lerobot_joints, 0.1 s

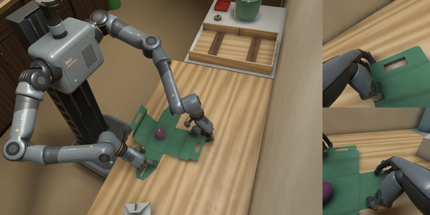R joints 22 64 -36 105 -133 41 -102, 564 -164 773, 14 56 -82, 93 -35 -7, 43, tips 17 7 122, 27 88 123, 6 44 75, -13 40 67. L joints 77 21 -84 51 72 -62 73, 722 44 768, -25 -19 -95, -90 -31 30, 20, tips 18 -20 108, 26 -71 109, 6 -44 75, -13 -40 67. Torso joints 567. Base. Camera 1004 -581 1859, -39 50 -78, 85 52 -9
{"right_j1.pos": 22.2, "right_j2.pos": 64.3, "right_j3.pos": -36.0, "right_j4.pos": 105.3, "right_j5.pos": -132.9, "right_j6.pos": 41.3, "right_j7.pos": -102.4, "right_grip.pos": 45, "right_thumb_x.pos": 17.2, "right_thumb_y.pos": 6.6, "right_thumb_z.pos": 121.6, "right_index_x.pos": 27.4, "right_index_y.pos": 88.0, "right_index_z.pos": 122.9, "right_middle_x.pos": 5.6, "right_middle_y.pos": 43.9, "right_middle_z.pos": 75.4, "right_ring_x.pos": -13.1, "right_ring_y.pos": 40.5, "right_ring_z.pos": 67.1, "left_j1.pos": 76.9, "left_j2.pos": 21.5, "left_j3.pos": -84.2, "left_j4.pos": 50.8, "left_j5.pos": 71.7, "left_j6.pos": -61.5, "left_j7.pos": 72.5, "left_grip.pos": 21, "left_thumb_x.pos": 17.5, "left_thumb_y.pos": -20.2, "left_thumb_z.pos": 107.7, "left_index_x.pos": 26.2, "left_index_y.pos": -70.9, "left_index_z.pos": 109.0, "left_middle_x.pos": 5.6, "left_middle_y.pos": -43.6, "left_middle_z.pos": 74.7, "left_ring_x.pos": -13.1, "left_ring_y.pos": -40.0, "left_ring_z.pos": 66.7, "t1.pos": 566.8, "forward.pos": 0.0, "left.pos": 0.0, "turn_left.pos": 0.0}

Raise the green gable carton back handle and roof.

{"right_j1.pos": 21.8, "right_j2.pos": 63.5, "right_j3.pos": -36.5, "right_j4.pos": 104.8, "right_j5.pos": -135.3, "right_j6.pos": 40.9, "right_j7.pos": -101.9, "right_grip.pos": 42, "right_thumb_x.pos": 10.2, "right_thumb_y.pos": 9.6, "right_thumb_z.pos": 121.6, "right_index_x.pos": 27.3, "right_index_y.pos": 88.2, "right_index_z.pos": 122.1, "right_middle_x.pos": 5.6, "right_middle_y.pos": 43.8, "right_middle_z.pos": 75.8, "right_ring_x.pos": -13.1, "right_ring_y.pos": 40.6, "right_ring_z.pos": 67.1, "left_j1.pos": 77.1, "left_j2.pos": 23.3, "left_j3.pos": -83.1, "left_j4.pos": 53.8, "left_j5.pos": 72.1, "left_j6.pos": -62.8, "left_j7.pos": 73.1, "left_grip.pos": 17, "left_thumb_x.pos": 17.5, "left_thumb_y.pos": -21.5, "left_thumb_z.pos": 107.7, "left_index_x.pos": 26.1, "left_index_y.pos": -65.9, "left_index_z.pos": 109.0, "left_middle_x.pos": 5.6, "left_middle_y.pos": -43.7, "left_middle_z.pos": 74.6, "left_ring_x.pos": -13.1, "left_ring_y.pos": -39.9, "left_ring_z.pos": 66.3, "t1.pos": 566.1, "forward.pos": 0.0, "left.pos": 0.0, "turn_left.pos": 0.0}
